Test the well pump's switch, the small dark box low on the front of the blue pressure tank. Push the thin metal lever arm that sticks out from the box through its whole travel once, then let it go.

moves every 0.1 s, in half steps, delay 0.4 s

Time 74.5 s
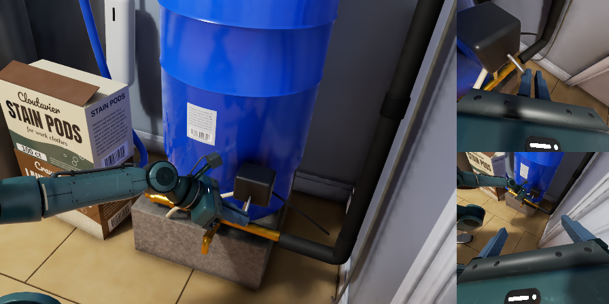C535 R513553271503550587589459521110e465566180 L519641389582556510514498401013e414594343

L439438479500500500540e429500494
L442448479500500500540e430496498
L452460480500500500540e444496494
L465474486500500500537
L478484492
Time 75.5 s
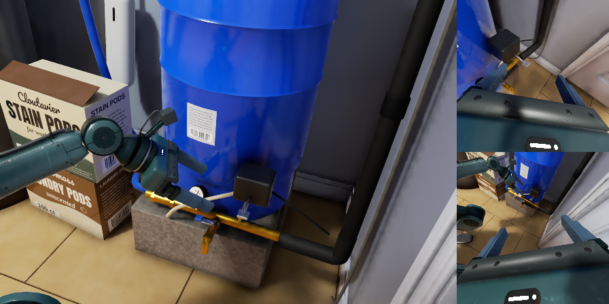C535 R513553272503550587589459521110e465566180 L498615383581557513516500401105e391595335

hold
hold
hold
hold
hold
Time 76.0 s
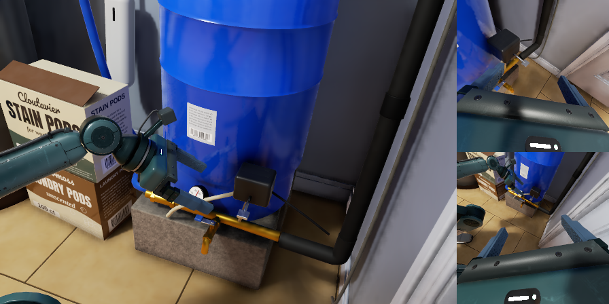C535 R513553272503550587589459521110e465566180 L498615383581557513515500401110e391595335

hold
hold
hold
hold
hold
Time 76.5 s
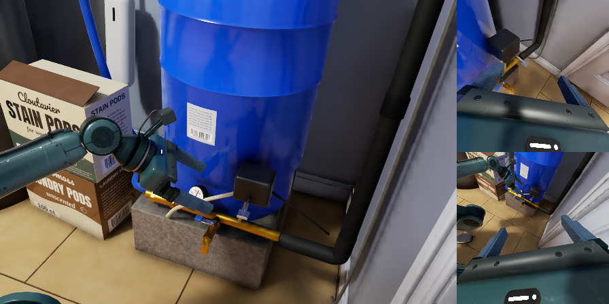C535 R513553272503550587589459521110e465566180 L498615383581557513515500401110e391595335

done
